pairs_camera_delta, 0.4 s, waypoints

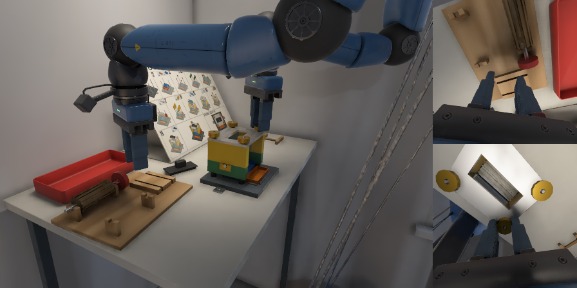R 110 -49 713, -2 94 34, -41 -31 86, 25. L -166 32 586, -1 94 34, -58 -29 76, 36. Base. Camera 326, 2 -94 -34

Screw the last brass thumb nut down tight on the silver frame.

R: position x=+0 y=-1 z=+0 rotation rx=-0.1 ry=+5.3 rz=+1.9 grip=+15 | L: position x=+0 y=+0 z=+0 | base forward=+0 left=+0 turn_left=+0.0
